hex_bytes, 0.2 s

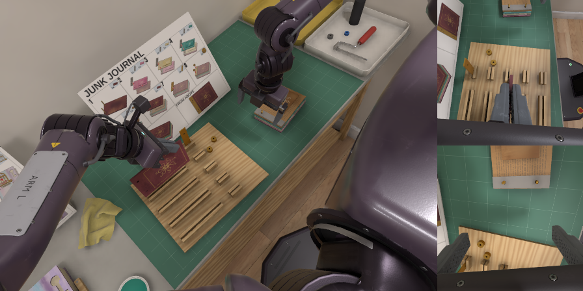R 24 692 529, -18 98 10, 80 20 -57, 110. L -190 593 364, 43 82 38, 67 0 -74, 3. Base. Camera 831, -11 85 51, 99 13 0

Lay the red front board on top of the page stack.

6067966D497E7CD78000090B78F7957918296FFFF6800800800
